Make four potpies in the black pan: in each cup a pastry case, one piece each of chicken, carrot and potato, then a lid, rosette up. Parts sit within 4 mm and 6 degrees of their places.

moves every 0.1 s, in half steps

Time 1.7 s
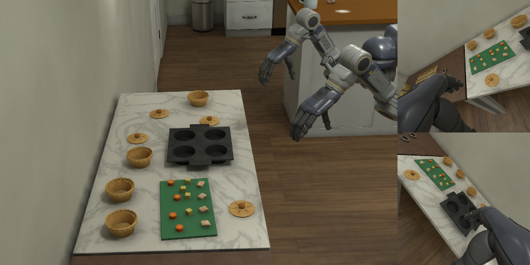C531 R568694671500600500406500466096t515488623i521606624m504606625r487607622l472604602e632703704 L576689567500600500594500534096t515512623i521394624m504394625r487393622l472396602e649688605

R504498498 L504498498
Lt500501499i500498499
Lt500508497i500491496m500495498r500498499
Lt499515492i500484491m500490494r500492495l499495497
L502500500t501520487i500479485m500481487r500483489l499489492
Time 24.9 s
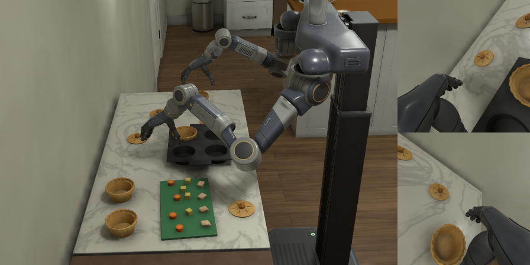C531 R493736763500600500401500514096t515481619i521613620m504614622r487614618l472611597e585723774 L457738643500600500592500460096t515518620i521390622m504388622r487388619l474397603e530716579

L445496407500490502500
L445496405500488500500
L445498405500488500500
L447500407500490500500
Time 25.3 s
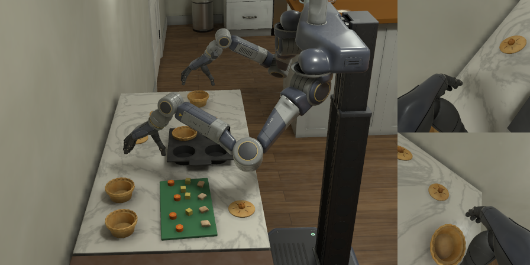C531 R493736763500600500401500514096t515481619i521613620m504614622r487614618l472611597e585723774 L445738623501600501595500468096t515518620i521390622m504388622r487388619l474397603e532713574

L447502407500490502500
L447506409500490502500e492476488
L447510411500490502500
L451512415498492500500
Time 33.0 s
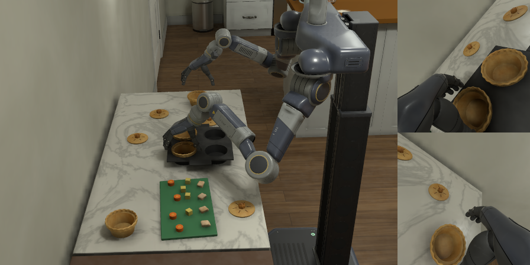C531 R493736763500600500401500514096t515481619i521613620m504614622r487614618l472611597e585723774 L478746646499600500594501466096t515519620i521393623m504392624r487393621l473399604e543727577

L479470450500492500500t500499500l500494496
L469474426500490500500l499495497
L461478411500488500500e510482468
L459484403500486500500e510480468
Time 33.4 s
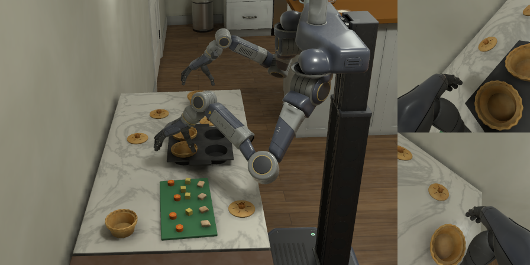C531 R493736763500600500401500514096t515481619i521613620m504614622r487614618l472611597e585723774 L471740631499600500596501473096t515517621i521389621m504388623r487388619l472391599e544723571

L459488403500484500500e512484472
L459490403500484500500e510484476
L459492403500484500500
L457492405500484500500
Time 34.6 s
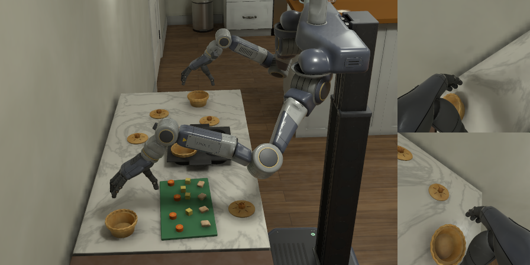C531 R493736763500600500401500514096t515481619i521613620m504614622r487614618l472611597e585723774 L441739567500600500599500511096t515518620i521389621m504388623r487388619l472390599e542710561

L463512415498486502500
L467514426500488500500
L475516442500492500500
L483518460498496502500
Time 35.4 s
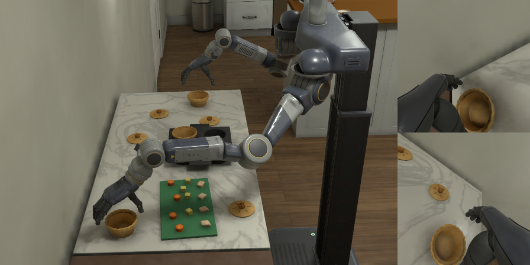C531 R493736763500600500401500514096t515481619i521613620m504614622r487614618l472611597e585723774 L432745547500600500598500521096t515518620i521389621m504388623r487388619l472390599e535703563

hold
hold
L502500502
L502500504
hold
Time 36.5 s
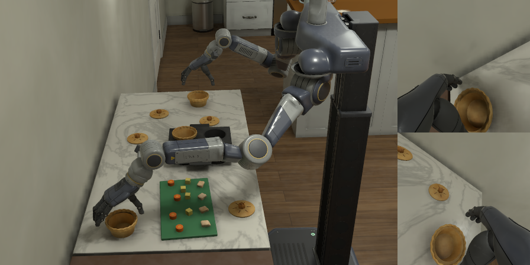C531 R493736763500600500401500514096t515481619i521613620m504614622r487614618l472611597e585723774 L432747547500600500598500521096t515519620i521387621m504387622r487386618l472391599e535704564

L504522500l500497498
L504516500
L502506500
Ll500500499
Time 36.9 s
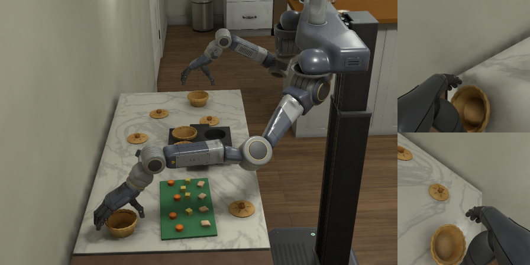C531 R493736763500600500401500514096t515481619i521613620m504614622r487614618l472611597e585723774 L432750547500600500598500521096t515519619i521387620m504386622r487386618l472388597e535706564

Ll500501500
hold
hold
Lt500498502i500506503m500505502r500505503l500505504
Lt500490505i500513505m500513504r500513504l500511507
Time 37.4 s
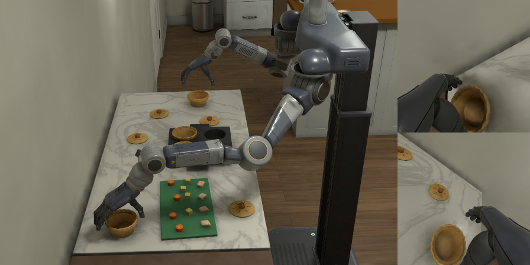C531 R493736763500600500401500514096t515481619i521613620m504614622r487614618l472611597e585723774 L432750547500600500598500521096t515518620i521390622m504389623r487389619l472392599e535706564

Li500513504r500513503l500510507
Lt500490504i500510503m500510502r500512501l500508505
Lt500493502i500510501m500512501r500512500
L502500500t500504499i500501501m500512500r500511500l500506503
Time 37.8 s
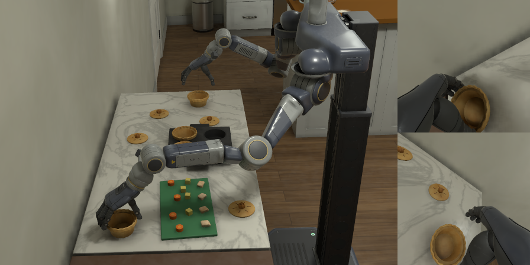C531 R493736763500600500401500514096t515481619i521613620m504614622r487614618l472611597e585723774 L432750547500600500598500521093t515511623i521402625m504403626r487406622l472402606e535705564

Lt500501500m500498500r500502500l500503501
Lt500494502i500501501m500496500
Lt500488503i499505500
Lt500492502m500501499
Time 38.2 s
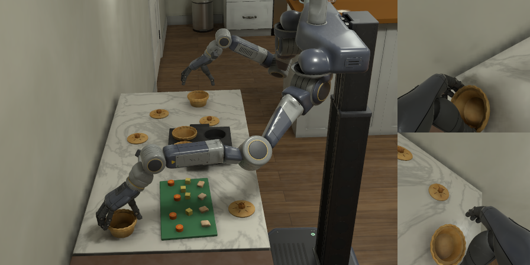C531 R493736763500600500401500514096t515481619i521613620m504614622r487614618l472611597e585723774 L432750547500600500598500521093t515509624i521401626m504401626r487406622l473408608e535705564

L502496502t500493502i500506501m500503500r500501500l500498499
L504484504500504500500t500493502i500509501m500505500r500503500l499500500
L512468512500506500500t500492502i500509501r500504500e508492488
L528460532500512500500l499499500e524504480
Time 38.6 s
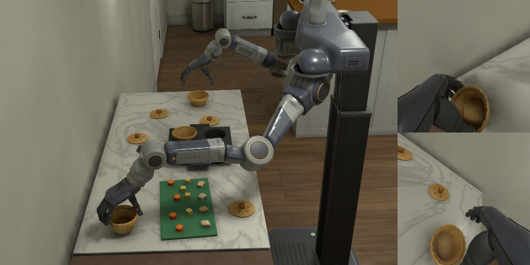C531 R492736763500600500401500514096t515481619i521613620m504614622r487614618l472611597e585723774 L434746549500600500598500518090t515509624i521404626m504404626r487409621l472410609e536705563

L545460555500520500500e536520479
L557466573500528500500e542530483
L563474583500532500500e542532489
L567480585502534500500e538530493
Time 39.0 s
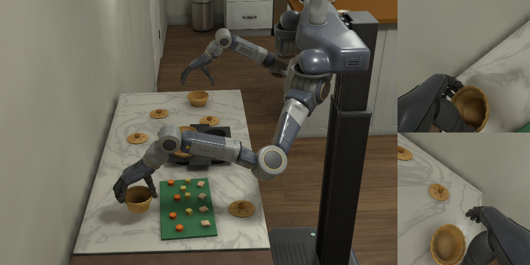C531 R493736763500600500401500514096t515481619i521613620m504614622r487614618l472611597e585723774 L446739566499600499600501496088t515508624i521405626m504404626r487409622l472408608e545711559

L567482587502536498500
L567486587500536498500
L567488585500538498500
L565488585502538498500
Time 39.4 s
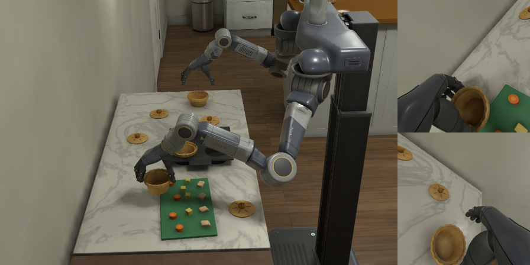C531 R493736763500600500401500514096t515481619i521613620m504614622r487614618l472611597e585723774 L460736584499600499595500469087t515507624i521406626m504405626r487410622l472408608e552717559

L563490583502538498500e518514502
L563494583500538498500e514512502
L563494581500538500500e510514506
L565496581502538500500e508514508
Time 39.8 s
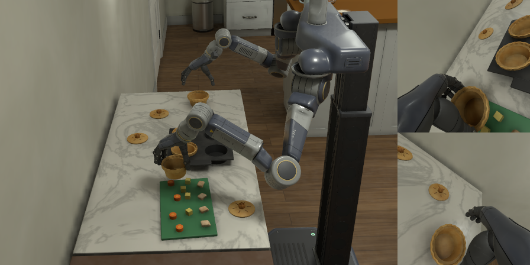C531 R493736763500600500401500514096t515481619i521613620m504614622r487614618l472611597e585723774 L474735603499600499582500443086t515507625i521406626m504405626r487410622l472408608e556721560

L565496583502538498500
L565498585500538498500
L565498585500538500500i500506500m500502500r500501500l501501500
L565500585502536500500
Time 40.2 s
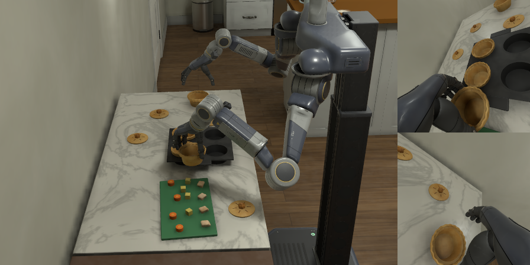C531 R493736763500600500401500514096t515481619i521613620m504614622r487614618l472611597e585723774 L488734622499600499563500422085t515506625i521407626m504406626r487410622l472409609e556724562

L567502585502534498500e490508514
L565506583500532498500e486504514
L561508577500528500500e486508518
L553510567502524500500e488512518
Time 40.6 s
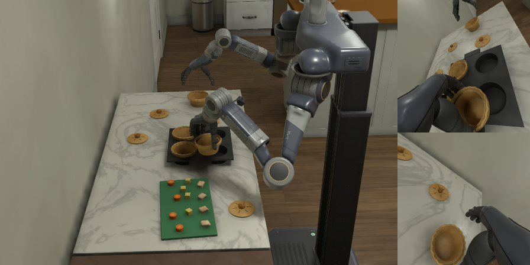C531 R493736763500600500401500514096t515481619i521613620m504614622r487614618l472611597e585723774 L502736640500600500543500410084t515506625i521407625m504406626r487410622l473409608e554726566

L543514555502520500500
L531516538500514500500t500494502m500502500r500501500l500501501
L520516522500508500500
L510510508
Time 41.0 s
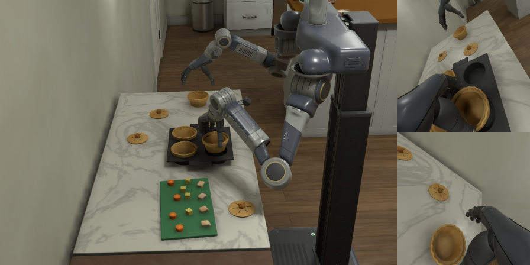C531 R493736763500600500401500514096t515481619i521613620m504614622r487614618l472611597e585723774 L508740647500600500534500406084t515506625i521407625m504407626r487411622l473410609e553728569

hold
hold
Lt500494501i500506501m500502500r500501500
hold
hold
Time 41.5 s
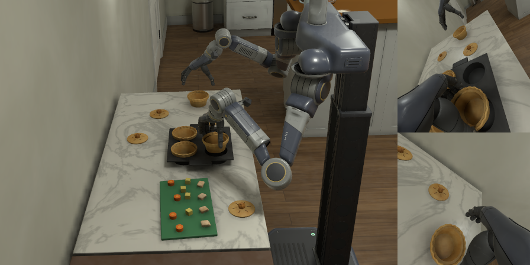C531 R493736763500600500401500514096t515481619i521613620m504614622r487614618l472611597e585723774 L508740647500600500534500406082t515505625i521408626m504407626r487411621l473410609e554728569

L502500498
L502500496
hold
hold
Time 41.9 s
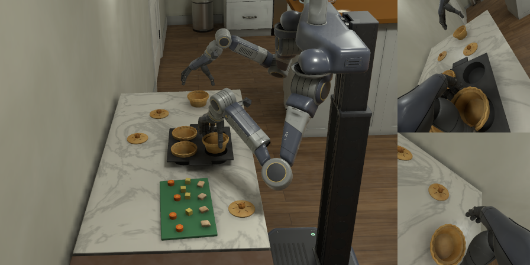C531 R493736763500600500401500514096t515481619i521613620m504614622r487614618l472611597e585723774 L508740647500600500534500406082t515505625i521408626m504408626r487412622l473410609e554729569

hold
L502510500
L504522500
L504530500
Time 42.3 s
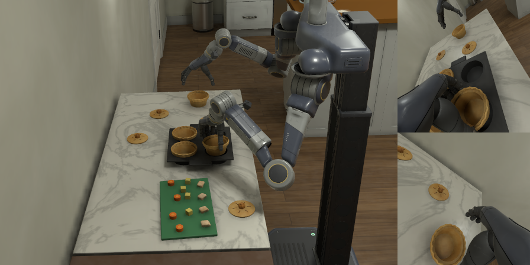C531 R493736763500600500401500514096t515481619i521613620m504614622r487614618l472611597e585723774 L508743647500600500534500406081t515504625i521409626m504408626r487412622l473410609e556730570

L504532500
L502526498
L502518498
L502510498
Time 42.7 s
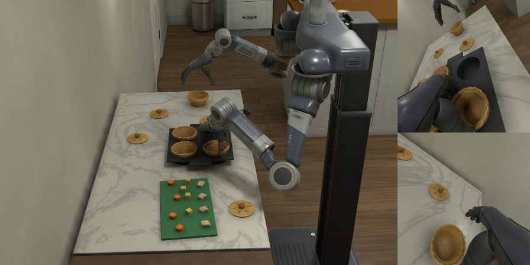C531 R493736763500600500401500514096t515481619i521613620m504614622r487614618l472611597e585723774 L508749647500600500534500406081t515504625i521409626m504408626r487412622l473410609e560733571

hold
hold
hold
R500508500500488500500 Lt500497501i500502500
R498516500500474500500 L502500500t500501500i500499500m500499500
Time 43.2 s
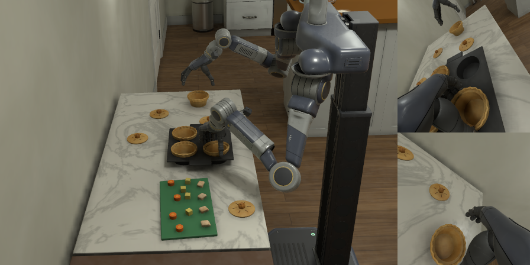C531 R492737763500600500401500511096t515481619i521613620m504614622r487614618l472611597e585723774 L508749647500600500534500406081t515505625i521409626m504408626r487412622l473410609e560733571

R500520500500468500500 Lt500501500i500498500m500498500r500498500l500499500
R500518500500466500500 Lt500502499i500497500m500497500r500497500l500497499
R500518500500466500500 L502500498t500503499i500497500m500496500r500495500l500496499
R500518500500466500500 L502498498t500507497i500493500m500488500r500488500l500490496
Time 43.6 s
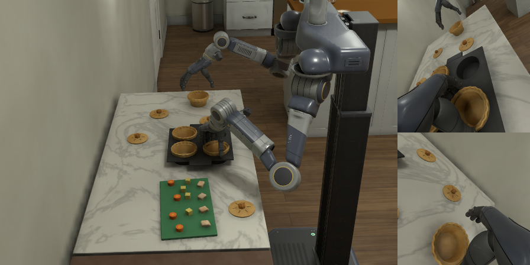C531 R492741763500600500401500485096t515481619i521613620m504614622r487614618l472611597e587723774 L508749647500600500534500406087t515507624i521405626m504405626r487409622l473408608e561733571

R500518498500468502500e500494504 L502484498500498500500t500513494i500485496m500484497r500482497l499483491
R500516498500472502500e500494504 L500468494500494500500t500509496i500487496r500485497
R502510500500484500500 L496460476500482500500i500491496m500493497r500489497
R502502498 L489458458500470500500i500494497
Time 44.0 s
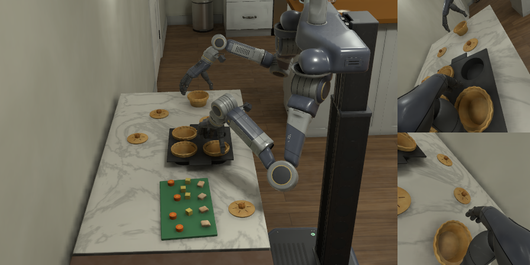C531 R491745763500600500406500466096t515481619i521613620m504614622r487614618l472611597e587722774 L507743645500600500541500409096t515518620i521394624m504389623r487390619l472392600e559731570

L485466448500466500500i500495497l500498498
R502498498500500500500 L485476446500466500500e518496484
L485484446500464500500e522498486
L487488448500464500500l499496498
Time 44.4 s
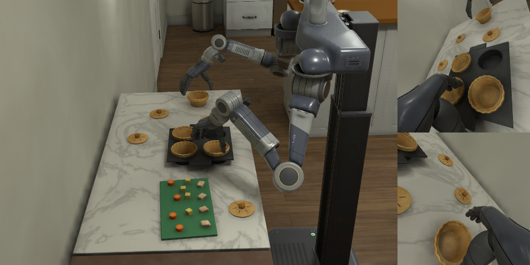C531 R491745763500600500406500466096t515481619i521613620m504614622r487614618l472611597e587722775 L504737633500600500564500423096t515518620i521393624m504388622r487388618l472393600e563731567

L487490450500464500500
L485492450500466500500l499498498
L485496450500466500500
L485498448500464500500l500501501
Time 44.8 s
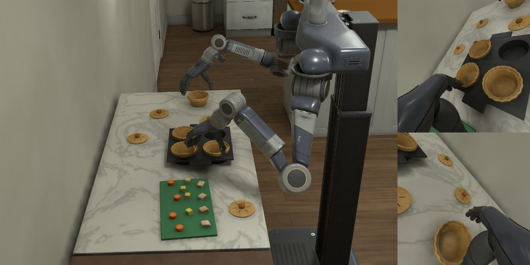C531 R491745763500600500406500466096t515481619i521613620m504614622r487614618l472611597e587722775 L500736623500600500582500443096t515518620i521393624m504388622r487388618l471390598e567732567

L487498448500464500500
L487500448500466500500
L485504448498466500500e512500496
L483508446498464500500
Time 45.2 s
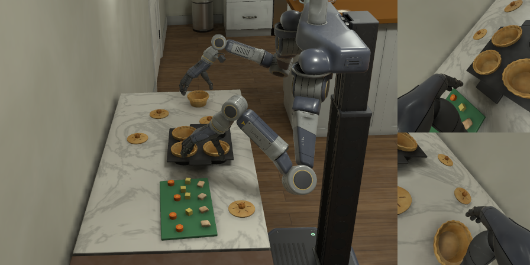C531 R491745763500600500406500466096t515481619i521613620m504614622r487614618l472611597e587722775 L497736611500600500594500467096t515518620i521393624m504388622r487388618l471391599e571733567

L485514444500466500500
L487518448500470500500
L491522464500478500500
L496522482500484500500
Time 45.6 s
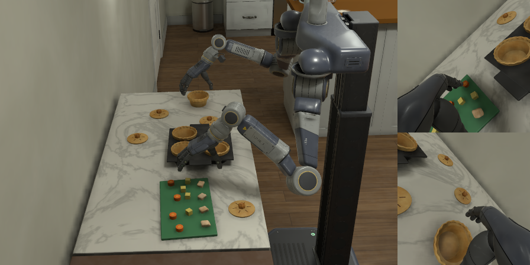C531 R491745763500600500406500466096t515481619i521613620m504614622r487614618l472611597e587722775 L494740601500600501599500489096t515518620i521393623m504388622r487388618l471391599e575735569

L498512492
hold
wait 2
L502500500m500501500
Lt500499501i498498499m500515501r500508502l501501501
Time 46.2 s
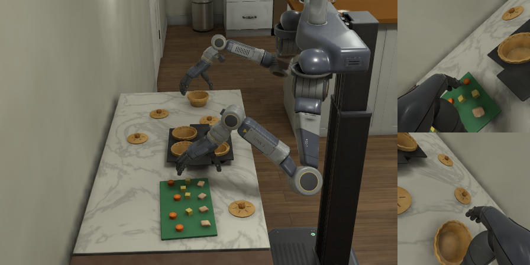C531 R491745763500600500406500466096t515481619i521613620m504614622r487614618l472611597e587722775 L493742600500600500600500493096t515518620i521392623m504388622r487388618l471391599e576736570

Lt500497502i496500499m500546490r500540499l502521508
Lt500495503i495501500m502560467r502567474l505555501
Lt500494503i496501500m502548455r502558453l507567473
Lt500497501m503523464r502530451l505545455
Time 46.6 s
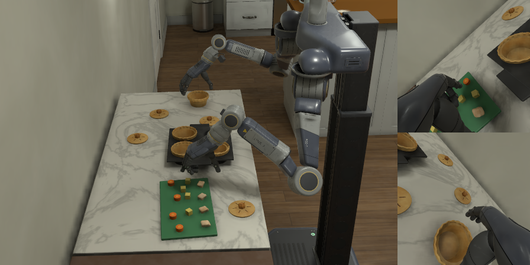C531 R491745763500600500406500466096t515481619i521613620m504614622r487614618l472611597e587722775 L493742600500600500600500493076t515514622i516395624m505450593r489454595l476446599e576736570

Lr501506472l503516461
Lm500502494l501501485
hold
Lr500500499l500500498
Ll500500498
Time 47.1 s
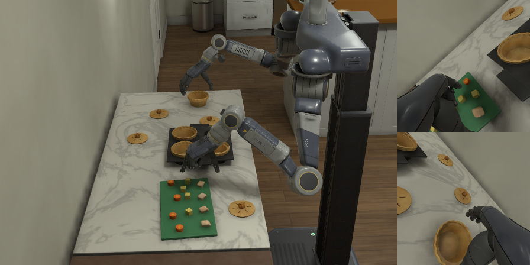C531 R491745763500600500406500466096t515481619i521613620m504614622r487614618l472611597e587722775 L493742600500600500600500493071t515513623i515395624m506457575r490460567l479462562e576736570

hold
R502500498 Lt500491502i500503501l500499499
R504508498 Lt501482502i500512502l500499499
R504518498 Li500512501
R502522500 Lt500488500i500509500
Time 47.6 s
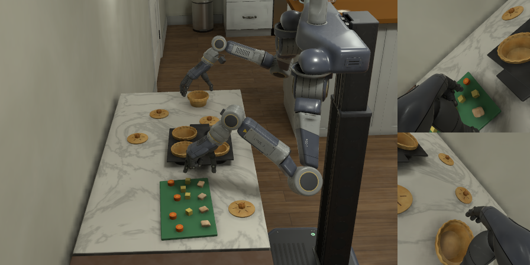C531 R492747763500600500406500466096t515481619i521613620m504614622r487614618l472611597e587723774 L493742600500600500600500493051t515498625i515406627m506457575r490460566l478461560e576736570

R502520500 Lt500489499i500504498
Lt500486500i500507499
R502502498 Lt500486500i500511500
Lt500491500i500512500
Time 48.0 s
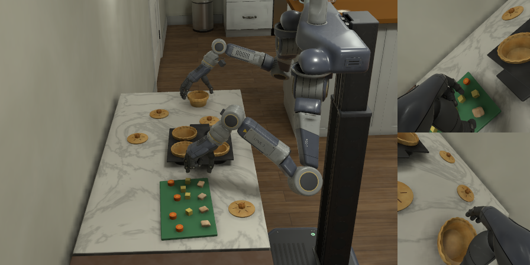C531 R492750763500600500406500466096t515481619i521613620m504614622r487614618l472611597e588725772 L493742600500600500600500493031t515483624i515416625m506457575r490460566l478461560e576736570

Lt500498500i500512500
R502498500 Lt500499500i500505500
Lt500503500
Lt500497499i500504499m500500499r500500499l501500499
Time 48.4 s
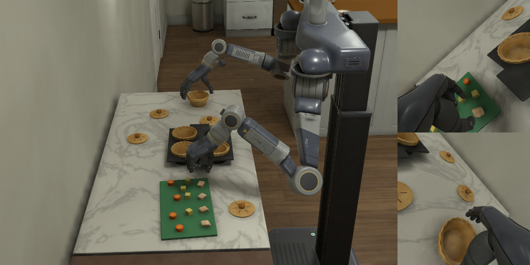C531 R492750763500600500406500466096t515481619i521613620m504614622r487614618l472611597e588725772 L493742600500600500600500493024t515481624i515425626m506457575r490460566l478461560e576736570

Rt500503502i500496502m500496502r500496502l500497502 Lt500499500i500503500m500499500r501500500l501500500
Rt500511505i500488505m500488504r500488504l500490507 Lt500496500i500504500m500500499r500500499l500500499
R502498500t500511505m500487503r500488503 Lt500500501i499500500m500499500r500500501l500501500
Rt500510503i500490503m500489502r500490502l500491506 Ll500501500
